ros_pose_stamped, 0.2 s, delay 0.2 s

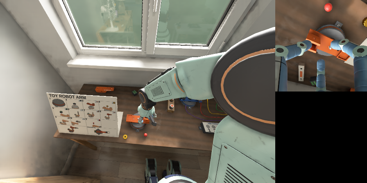R 321 185 127, 1 2 -100, 7 100 2, 44, tips 0 -29 146, 26 15 146, -27 15 146. Base. Camera 52 214 724, 63 4 -78, 6 -100 0
pose: {position: {x: 0.3213, y: 0.1855, z: 0.1270}, orientation: {x: 0.036, y: 0.999, z: 0.010, w: 0.006}}
gripper: {position: 0.0439}
thumb: {thumb_x: 0.0000, thumb_y: -0.0293, thumb_z: 0.1464}
index: {index_x: 0.0258, index_y: 0.0149, index_z: 0.1465}
middle: {middle_x: -0.0268, middle_y: 0.0150, middle_z: 0.1461}
base: {forward: 0.0000, left: 0.0000, turn_left: 0.000}

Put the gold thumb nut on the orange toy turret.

pose: {position: {x: 0.2634, y: 0.2607, z: 0.1112}, orientation: {x: 0.121, y: 0.993, z: 0.006, w: 0.002}}
gripper: {position: 0.0350}
thumb: {thumb_x: 0.0000, thumb_y: -0.0266, thumb_z: 0.1454}
index: {index_x: 0.0220, index_y: 0.0131, index_z: 0.1450}
middle: {middle_x: -0.0225, middle_y: 0.0127, middle_z: 0.1452}
base: {forward: -0.0002, left: 0.0000, turn_left: 0.000}
